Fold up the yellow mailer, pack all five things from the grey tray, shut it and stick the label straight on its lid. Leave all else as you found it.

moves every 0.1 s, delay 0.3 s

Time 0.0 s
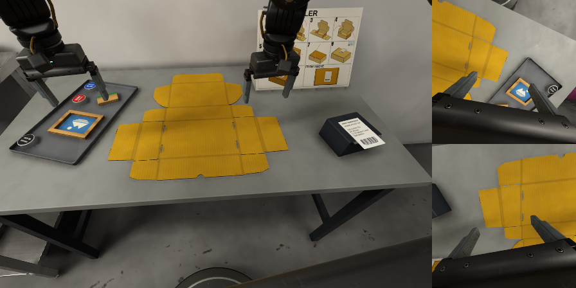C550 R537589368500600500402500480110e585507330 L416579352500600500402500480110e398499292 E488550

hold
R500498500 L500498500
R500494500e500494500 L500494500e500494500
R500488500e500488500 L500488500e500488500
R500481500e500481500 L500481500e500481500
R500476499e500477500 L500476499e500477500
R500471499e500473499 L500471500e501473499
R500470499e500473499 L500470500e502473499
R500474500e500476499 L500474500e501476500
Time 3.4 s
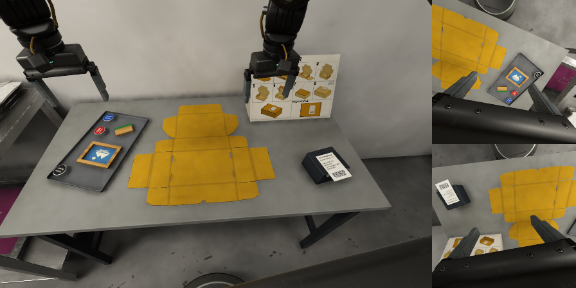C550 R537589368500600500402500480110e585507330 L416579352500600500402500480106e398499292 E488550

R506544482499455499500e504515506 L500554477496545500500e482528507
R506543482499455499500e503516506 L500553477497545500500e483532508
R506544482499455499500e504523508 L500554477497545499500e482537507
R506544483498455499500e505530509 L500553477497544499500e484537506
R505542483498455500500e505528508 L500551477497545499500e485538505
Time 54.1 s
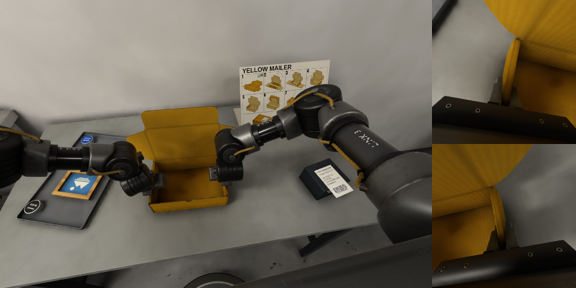C550 R508670353495589545599500512008e562577340 L443671344495589545599500511009e394573304 E488550

hold
hold
R499505501501500501505
R499509501
R499512501
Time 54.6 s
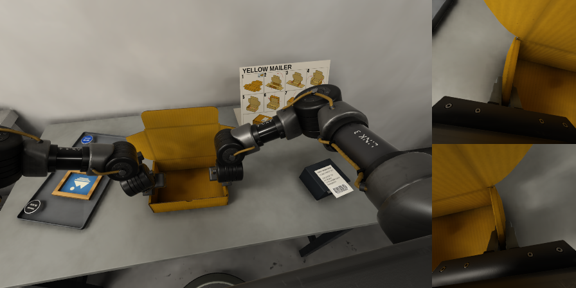C550 R508670352495589546599499512008e562577340 L443671344495589545599500511009e394573304 E488550

R499515501
R499518501
R499520501
R499519501501499500505
hold
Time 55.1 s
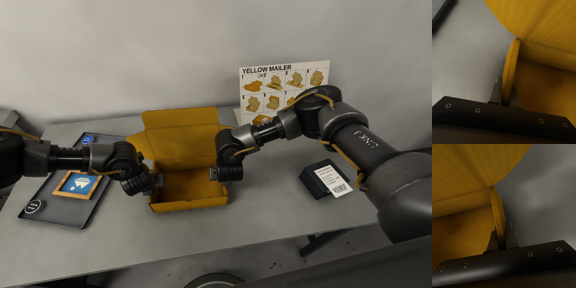C550 R508670353495589546599500511008e562577341 L443671345495589545599500511009e394574305 E488550

hold
hold
R499512502503499501525 L499503503502500501526
R499509502
R500504503 L499502503
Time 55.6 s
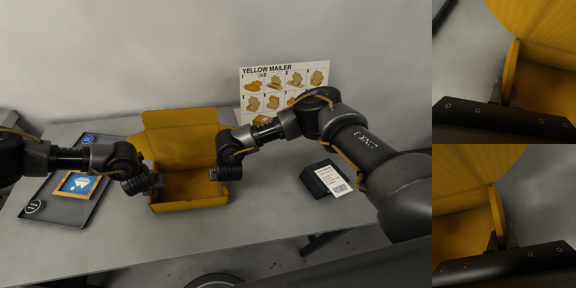C550 R508671353495590544599499512009e562578340 L443671345495589545599500512009e395574305 E488550

R500497502505500500500 L499498501
R501479496502500500500e496485504 L500481495499500500500e497484503
R502459487498500500500e493463509 L500460487496500499500e495467504
R504445479492500499500e491439511 L502446478490500498500e495453507
R507445473486500498500e495434509 L502445471485500498500e495452504
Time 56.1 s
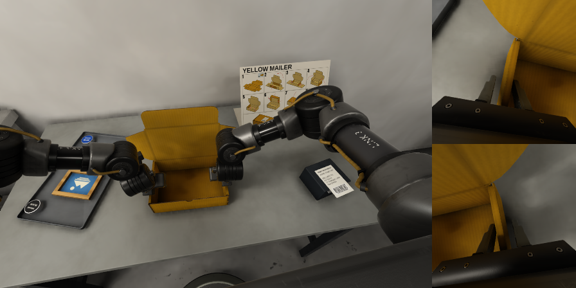C550 R508670352495590543599500512034e563577339 L443670343494589545599501512035e395573304 E488550

R510450474483499497500e506442506 L506450466482499498500
R512454478483498497500e513448502 L510454462482498498500e501473502
R514459482483497497500e517452499 L516460456483496498500e512455505
R515461484484496497500e520458497 L519462452484495498500e516452506
R516464484485495497500e523467496 L521463450485495498500e518454505
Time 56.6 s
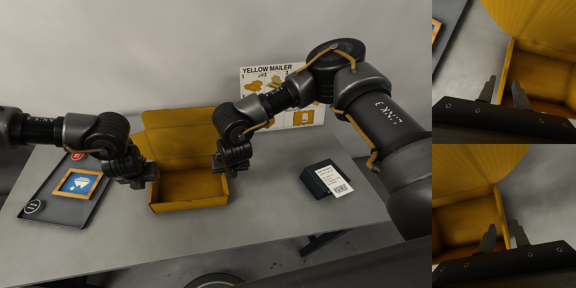C550 R511647342497596526599500513034e562553344 L445646332497596526599500512035e393554306 E488550

R516466485486495498500 L521466451485495498500e516460501
R511477491490497499500 L514477467489497499500e512471501
R504490496 Le506485500
R500498500 L501499497
hold
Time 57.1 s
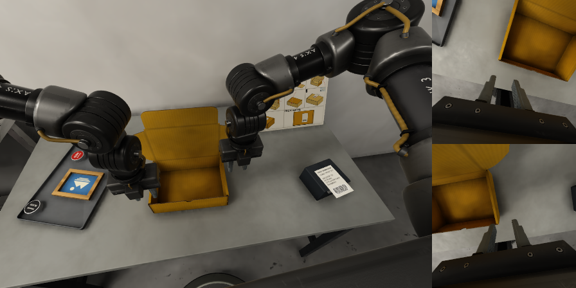C550 R518629334499600502598500520034e571535342 L453629309499600503598500520035e399535308 E488550

hold
hold
R501500499
R502500498 L502499499
hold
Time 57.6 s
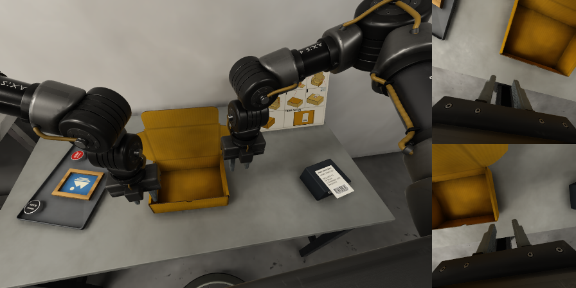C550 R519628334500600500598500520034e574534341 L454628307500600500598500520035e401531307 E488550

hold
hold
R500503500 L500503499
R500509500e498508500 L500509500e499509500
R500518500e498517500 L500518500e499517500
R500525500e499524500 L500525500e499524500
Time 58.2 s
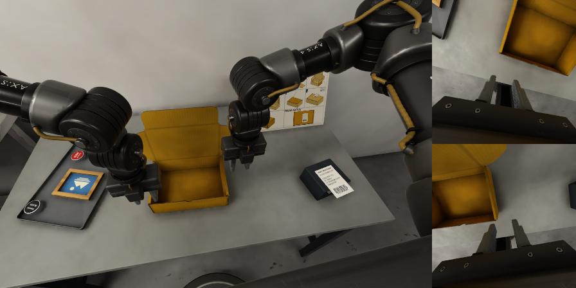C550 R519628333500600500598500520034e574534341 L454628307500600500598500520035e401531308 E488550

R500526500e499526500 L500526500e500526500
R500524500e500525500 L500524500e499525500
R500517500e500519500 L501517500e499518499
L500508500e499508499
Le500503500
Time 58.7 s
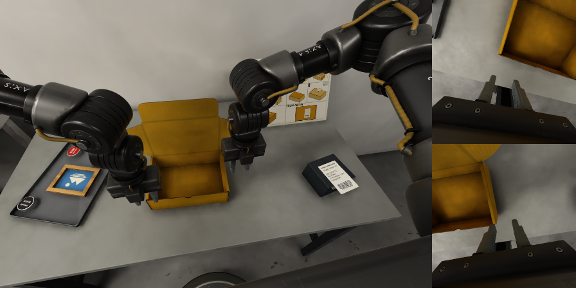C550 R519629333500600500598500520034e574533341 L454629307500600500598500520035e401531308 E488550

hold
hold
hold
hold
B501500495
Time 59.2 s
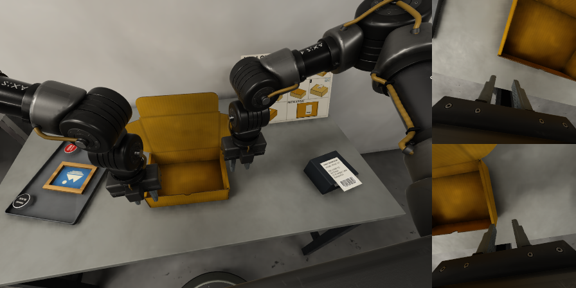C550 R519628333500600500598500520034e574534341 L454628307500600500598500520035e401532308 E488550

B504500481
L501500500 B508500462
R502501501 B512499445
L503501502 B514499435
R503501501 L502501502500500500500 B515499432
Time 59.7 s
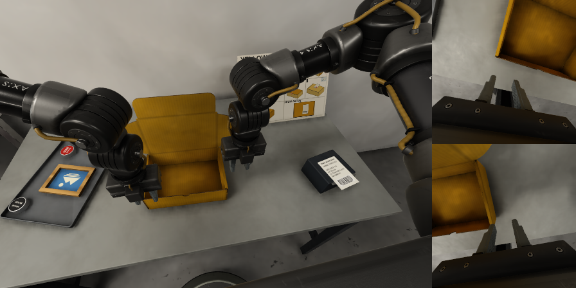C550 R519628334500600500598500520034e573534343 L455628307500600500598500520035e400532307 E488550

L501500500 B514499437
B512499447
B508500463
R499500499 B504500484
R498500499
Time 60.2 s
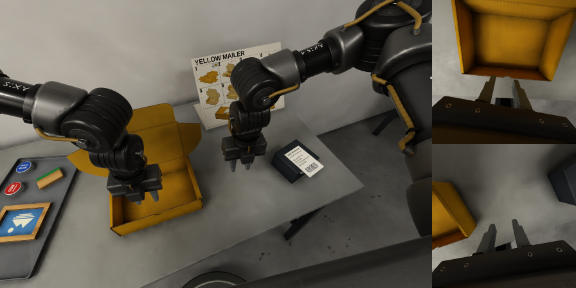C550 R520629333500600500598500520034e571534342 L455628307500600500598500520035e399532305 E488550

L498500498
R498499499500500499500
R500500500
hold
hold
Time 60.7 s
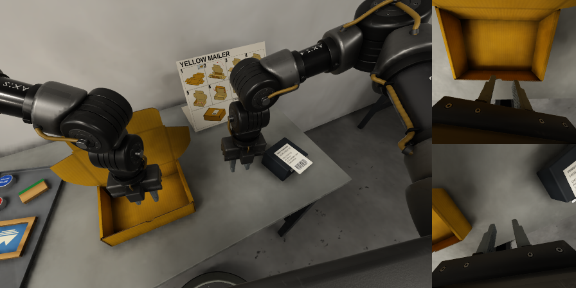C550 R519629333500600500598500520034e574534342 L455628307500600500598500520035e401532308 E488550

hold
hold
E509500
E533502
E564503
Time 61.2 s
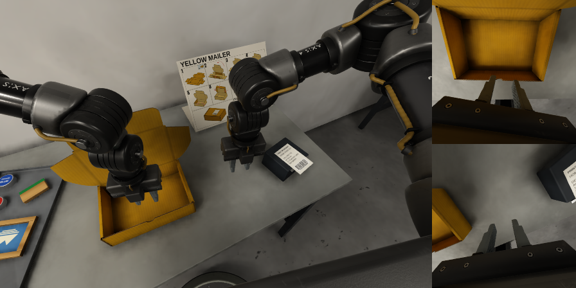C550 R519629333500600500598500520034e573534341 L455628307500600500598500520035e401532308 E488550

E588505
E592505
E573504
hold
hold
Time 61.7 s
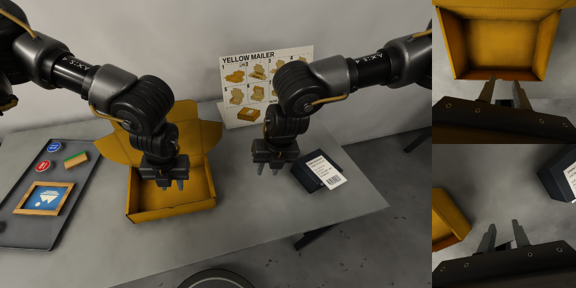C551 R544629326500600500600500495034e599534320 L475628316500600500600500495035e423532331 E503551

hold
hold
hold
hold
hold
R500502500 L500502500
